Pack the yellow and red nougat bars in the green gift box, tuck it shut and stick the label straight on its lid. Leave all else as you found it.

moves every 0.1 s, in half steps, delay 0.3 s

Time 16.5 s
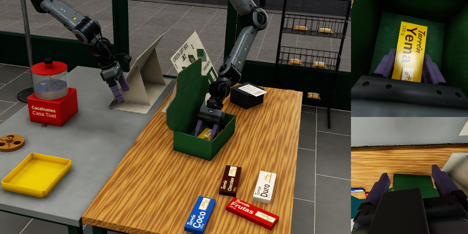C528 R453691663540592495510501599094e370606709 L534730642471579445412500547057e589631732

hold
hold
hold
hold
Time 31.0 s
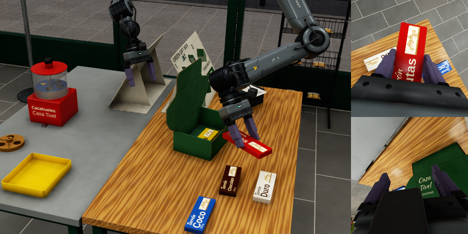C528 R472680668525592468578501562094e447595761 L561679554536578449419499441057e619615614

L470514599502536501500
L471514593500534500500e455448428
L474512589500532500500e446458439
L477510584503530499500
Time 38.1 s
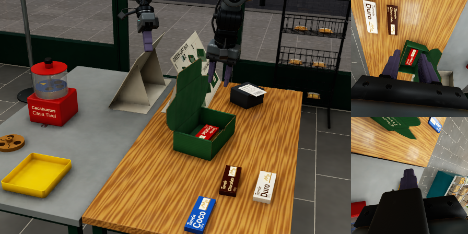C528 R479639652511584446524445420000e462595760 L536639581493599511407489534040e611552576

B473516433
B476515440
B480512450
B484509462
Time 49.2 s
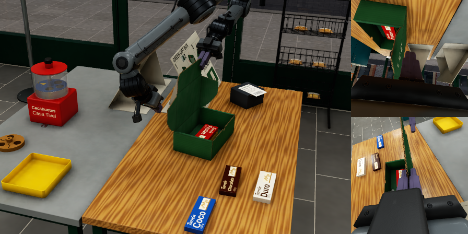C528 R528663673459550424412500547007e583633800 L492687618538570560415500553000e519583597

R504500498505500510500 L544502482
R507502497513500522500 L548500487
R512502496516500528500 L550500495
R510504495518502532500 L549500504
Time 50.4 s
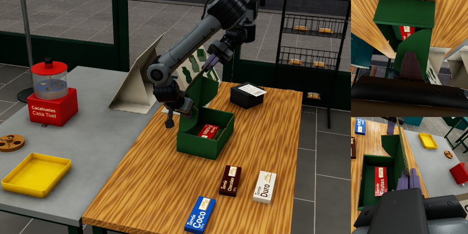C528 R533664671437542435424448539007e591635791 L518689619537571559415500553000e540579577

R501514494520502533500e500506469 L508500517
R501516494520502533500 L499498502502500501540
R501516494520502533500 L483490471502500501540
R502516492519500535500 L468482441500500500540
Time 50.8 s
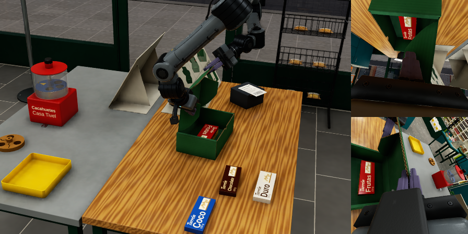C528 R535666670426533441442425531007e594636785 L521689625537571560415500553000e543579575

R503518495519500535500 L458478434504506505540
R502516497520500533500 L461478445507512511540
R502518497520500533500 L469482470510518518540
R501518498520500533500 L480490495511522521540
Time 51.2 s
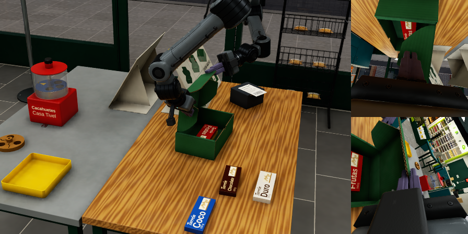C528 R536669669419520445464409520007e594637780 L517686617537571560415499553010e542578576

R500516500520500533500 L486492508513524522534
R498516499518500532500 L487492511514524523500
R498514499514500527500 L485492512513524524500
R500512500511500521500 L487492511511524523500
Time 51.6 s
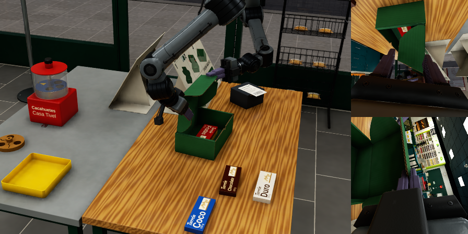C528 R537672668416507447488401506007e594637774 L511683612536571560425483564067e538576577

L488492509513522522500
R498504499502500501539 L487492511513522522500
R497500501497500493500 L485492512514524523500
R497496501492500483500 L487492511514524523500
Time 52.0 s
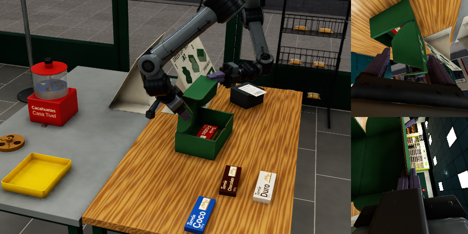C528 R537674668415496447507400497007e594638769 L508681614534571561443465574080e537575577

R497494501489500479500 L487492511513522522500
R500492500487500478500 L488492512511520521500
R500492500487500478500e496500518 L490494508508516517500
R499492502489500477500 L493496503507512511500
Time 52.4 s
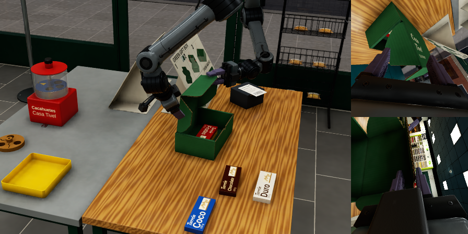C528 R537673668415501447499400501035e594638770 L505679617533571562464448578080e536574578

R497492501489500479500
R500492500489500479500 L499498502501502503500
R500492500490500482500
R500494500492500486500
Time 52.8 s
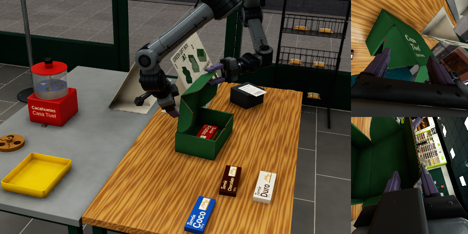C528 R536671669416511447480403511046e594637775 L503678618532571563480440577080e535573578

R500496500495500492500
R504498505498500496500
R527490526497500493500
R551484547496498491535
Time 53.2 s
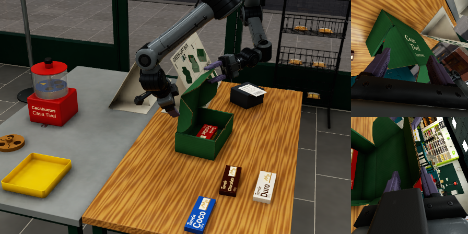C528 R536670669418517446470406516046e594637777 L503678619532571563480440578080e535572578

R553488558500494484500
R538494553505490477500
R514502539510486476500
R495510527515480476500
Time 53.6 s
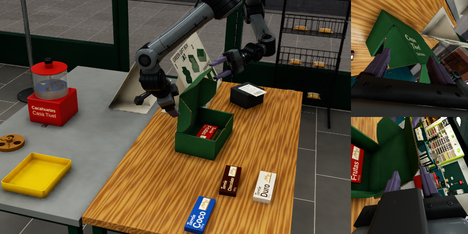C528 R544668676420521444464408517046e597636784 L503678619532571563480440578080e535572578

R486512522517478475500e449486553
R486514519516480474500
R489514519516480474500
R487512520516478474500
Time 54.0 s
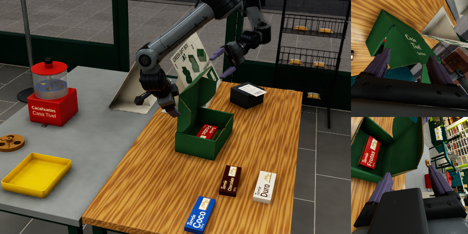C528 R546669684433541438446416504081e595632799 L503678618532571563480440578080e535572578

R486512522516478474500
R486516519517480475500
R482528506513484482500
R476536493507490488500
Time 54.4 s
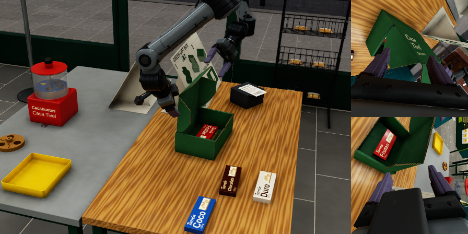C528 R543672688453560435432429484081e583628809 L503678619532571563480440578080e535572578

R485526491504494493500
hold
hold
hold
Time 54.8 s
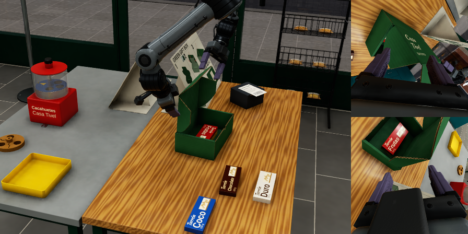C528 R539678689467570437426439471081e572626813 L503678619532571563480440578080e535572578

R482504480500494500500 L516506508500492500500
R467508461500488500500 L532508520500486500500
R470506453498490499500 L533506530500490500500e534494479
R477504453 L525504539
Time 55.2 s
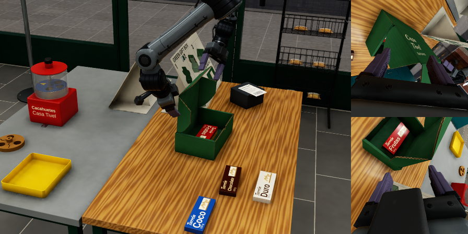C528 R539678689468571437426440470081e571626812 L503678619531571563480440577080e535572578

R482504456500498500500 L522504541500498500500
R487504457 L522504532
R497504463 L524506522
R509506470 L529510511
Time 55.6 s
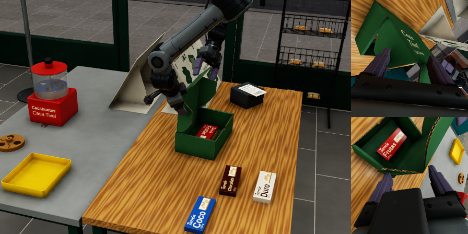C528 R532680679472570435428440466081e564628804 L510680626528571565475440576080e542572574

R522514479 L533516499
R529518483 L534520490
R533522485 L535522489
R533524485 L533524488
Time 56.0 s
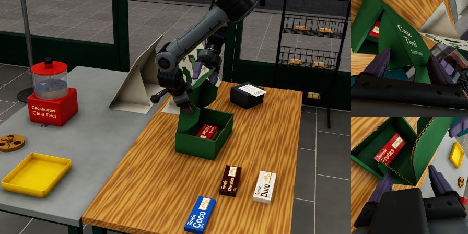C528 R533681671472570435428440466081e563631796 L515681630527571565475440576080e545572572

R530526486 L531528488
R526530488e505506484 L528530489
R525532490 L527532491
R522534490 L524534491
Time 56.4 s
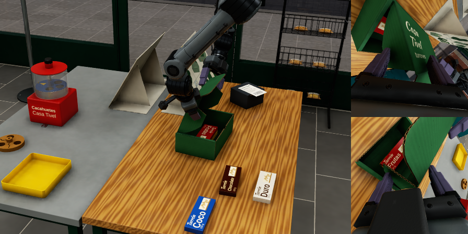C528 R540686668472570435428440466081e566633793 L523686627527571565475440576080e548573571

R522536490 L520536494
R517536492501500498497 L518538494
R513538494 L515538495
R512538496500500500509 L509536496
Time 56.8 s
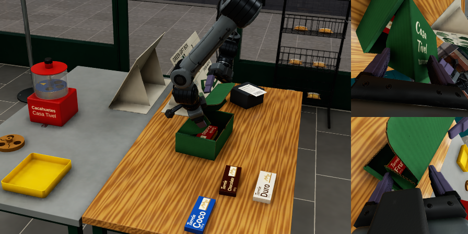C528 R545693665472570435428440466081e568634789 L528693625528571565474440576080e549576572

R508530495 L505524499
R502520497 L500504496500500500514
R499518497 L489478472499498497500
R498518499 L485458451499494495500
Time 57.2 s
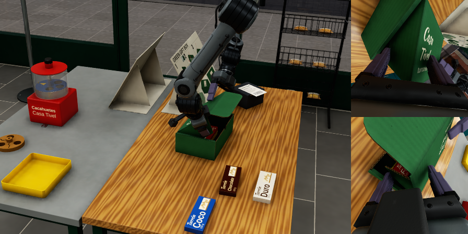C528 R548701664472570435428440466079e570635786 L531701624528571565475440576080e547581574

R498518499 L500452458494486487500
L519454476491478480500
L527458491490476478500
L529460494491474476500
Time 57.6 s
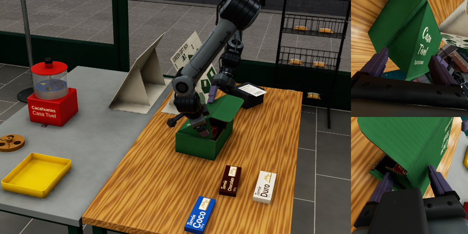C528 R548703663472570434428440466079e570636785 L529696617528571565470442576094e548579572

L528462501491474476500
L528466503491476476500
L525476513490476478500
L521486522490476478500
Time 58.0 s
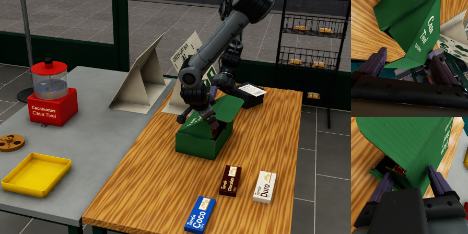C528 R548703663473571435428440466079e570636785 L535686616527571565447455571094e556572567

L520494533491476476500
L515500540490476478500
L512504538491478480500
L508504529495484485500
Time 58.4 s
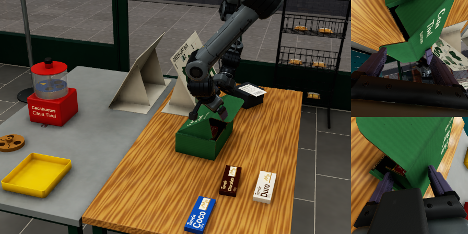C528 R548703663473571435428440466079e570636785 L540682620528571565427471562094e562568565

L505502515498492492500
hold
hold
L499516497
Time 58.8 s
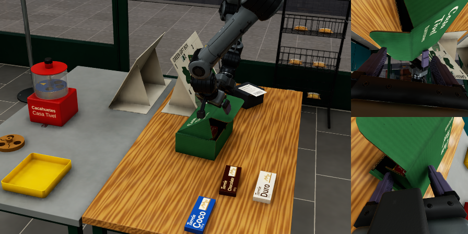C528 R548703663473571435428440466079e570636784 L543683627528570565416485552094e562569565

L498532496
L498538499500498500500e478518510
L496538500
L489536503
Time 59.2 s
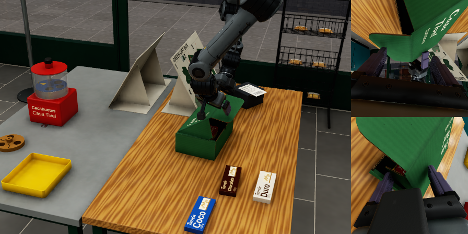C528 R548703663473571435428440466079e570636785 L542685627528570565416485552094e561570566

L487534506
L480532509
L475528510
L469524512
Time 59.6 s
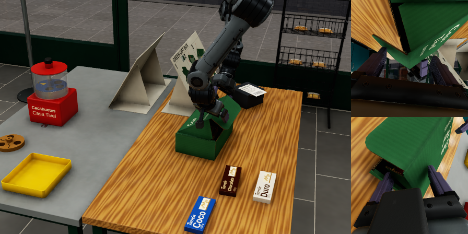C528 R548703663473571435427441465078e570636784 L541693627528570565415486551094e556575568

L468520513
L476512509
hold
hold
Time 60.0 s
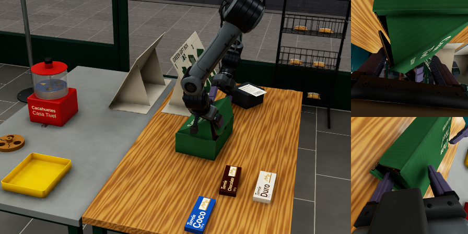C528 R548704663473571435427441465078e570636784 L536699629528570565415486551094e551580572

hold
L497508501
L501516498
L503518499
L504518498
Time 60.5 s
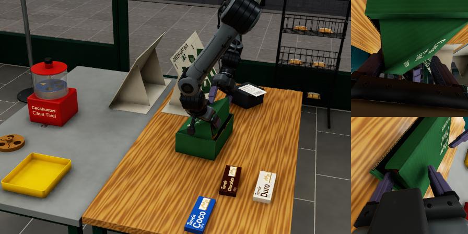C528 R548704663473571435427441465078e570636784 L534700630528570565415486551094e549582573

L504516498
L509514496
L510512495
L512510496
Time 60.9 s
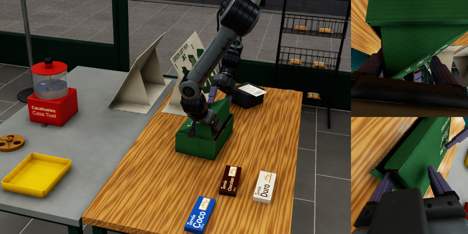C528 R548704663473571435427441465078e570636784 L535703630527570566415485551094e549584574

L513504494
L516496493
L526492488
L530490486
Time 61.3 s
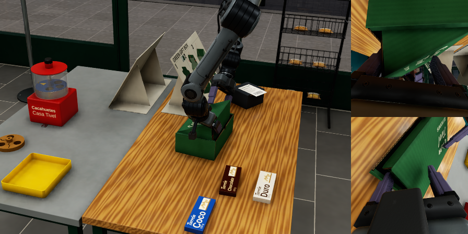C528 R548704663473571435427441465078e570636784 L535705630526570567416483551094e549585574

R499504502 L528494489
R498496503 L520502494
R504490512 L516512496
R509484524 L516518493
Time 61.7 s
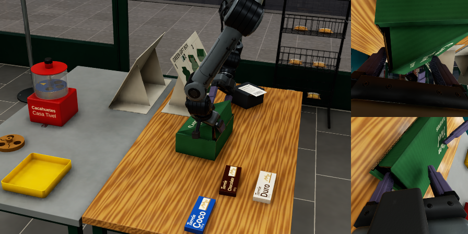C528 R548703663473571435427441465078e570636784 L539703628526570566415484551094e552582572

R517466541 L515524495
R520448548 L514526497
R517440541 L510526499
R512442526 L508526498
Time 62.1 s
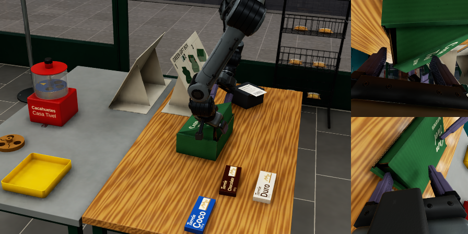C528 R549701666473571435428440465080e571635788 L541704627526570566415483551094e553583572

R505464510 L505526496
R502490504 L503524499
L501516498
hold
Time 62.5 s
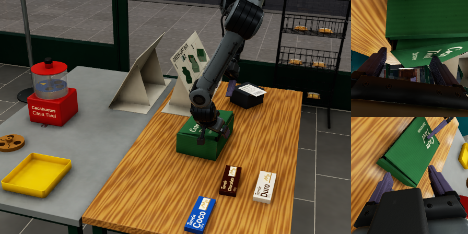C528 R552689675472571435428440466080e572632798 L543709626527570566415484551094e552586574

hold
hold
hold
L504474498
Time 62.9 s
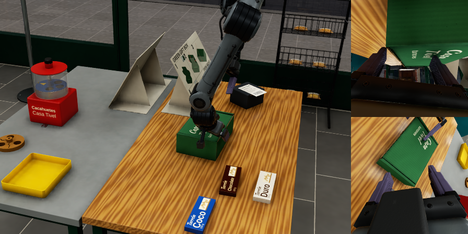C528 R552688675472571435428440466080e572632799 L543712626526570567416483551094e551588575

L507440493495500497460
L510420492498498503460
L521424496500500512460
L549458511500504526500
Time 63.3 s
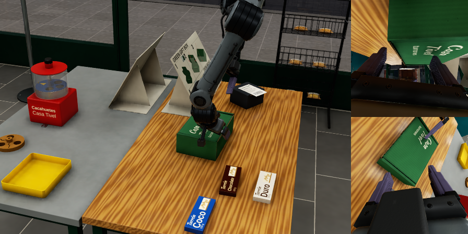C528 R553688675472571435428440466080e572632799 L543707626527570566416484551094e552587574

L571492525502506539460
R502500501 L583510532504508543460
L583516532505508545472
L582516531504508547500
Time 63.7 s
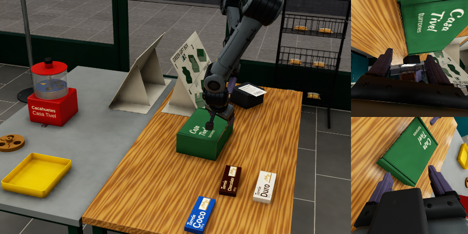C528 R552687675472571435428440466080e572632799 L551695627517574565420472553063e563573566

L584514531503508549500e513528506
L583514532501508548500
L582516531502506546500
L580514530504506543500e530574523
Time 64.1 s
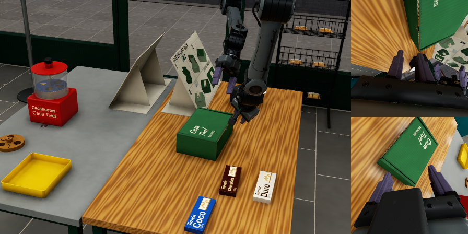C528 R553687675472571435428440466080e572632799 L569698634496574567437446556028e572572564

L572510528502506539500e540570527
L556506520500504531500
L536504515501504522500
L516504508
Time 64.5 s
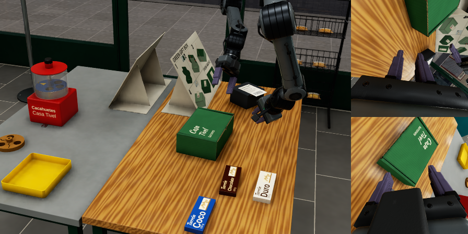C528 R553687675472571435428440466080e572632799 L587701640475568569462428558028e575585568

L505502503501500503500
hold
hold
B500499501
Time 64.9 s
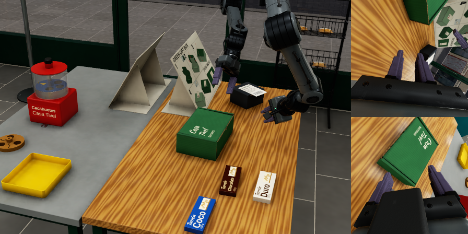C528 R553687675472571435428440466080e572632799 L593702643468564570473423558028e581594572

B499493504
B498483510
B497470517
B495459523
B494450528
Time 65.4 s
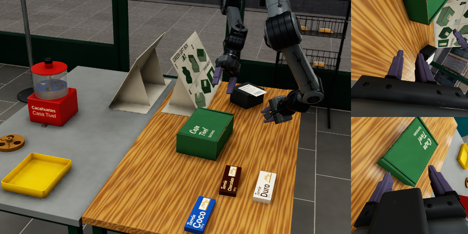C528 R553687676473570435428440465080e571632802 L594702644467564569473423558028e584594576

B493443532
B493439535
B494438535
B494439534
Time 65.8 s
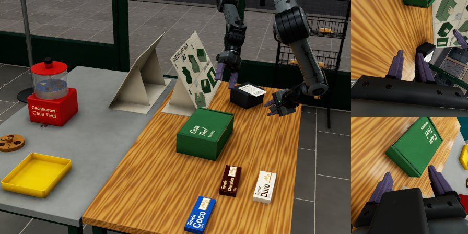C528 R557687690477571433430440460080e568632815 L600702661463564567469423556028e593594590

B494443532
B494450529
B495459524
B496469518
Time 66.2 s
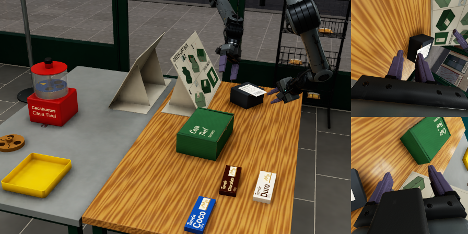C528 R563687717485571431436440452080e557632845 L609702693455564562463423552028e612594625

B498480511
B499492505
hold
hold
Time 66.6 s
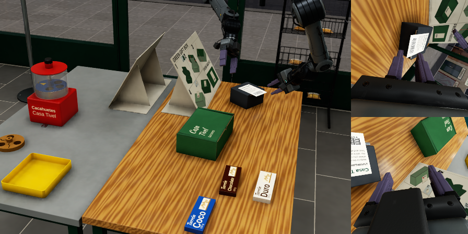C528 R565688731490571430439440448080e552632856 L612702711451564559459423550028e618594639

hold
hold
hold
L501500498
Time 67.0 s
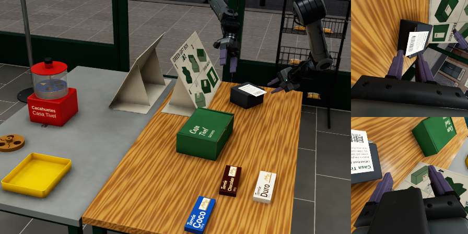C528 R565687732490571430439440448080e551632857 L613702712451564559459423549028e619594641

hold
hold
L485518517
L472534534
L466540545
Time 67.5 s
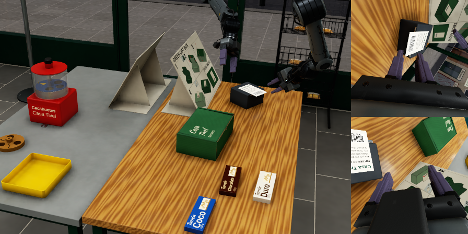C528 R565687732490571430439440448080e551632857 L612702712451564559459423549028e619594641

L466540540
L468538537
L472534534
L481514524500502500500
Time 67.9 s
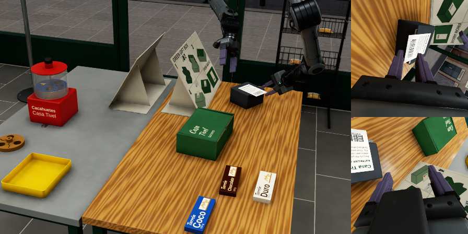C528 R565688732490571430439440448080e551632857 L607709719451564559459423549028e618600644

L491490511
L497480501
L497482501
L500488500
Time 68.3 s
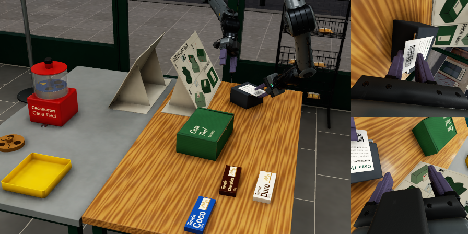C528 R565688732490571430439440448080e551632857 L602714726451564559459423549028e615607649

hold
L502500501
L501500503500500500472
hold
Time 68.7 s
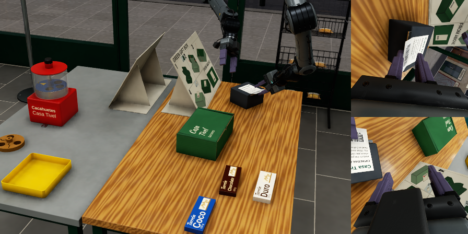C528 R565687732490571430439440448080e551632857 L601711725451564559459423550028e615604647

hold
hold
hold
hold
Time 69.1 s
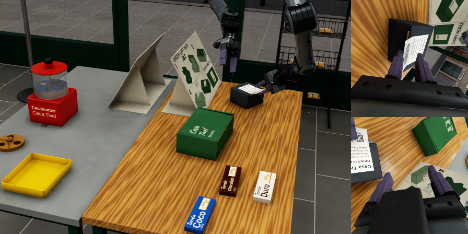C528 R565687732490571430439440448080e551632857 L601711726451564559459423550027e615604647

hold
hold
L496478502
L494456506
